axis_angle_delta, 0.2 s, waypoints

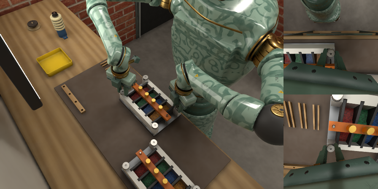R 465 -114 887, 0 0 -100, -32 95 0, 23. L 338 96 887, 0 0 -100, 24 97 0, 24. Base. Camera 737 325 1597, -37 -43 -82, -76 65 1

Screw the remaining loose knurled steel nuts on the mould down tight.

right position: 0.0 0.0 0.0; rotation: 0.00 0.01 -1.00 11.3; gripper: 1.8
left position: 0.0 0.0 0.0; rotation: 0.00 0.00 -1.00 10.3; gripper: 1.8
base: 0.0 0.0 0.1
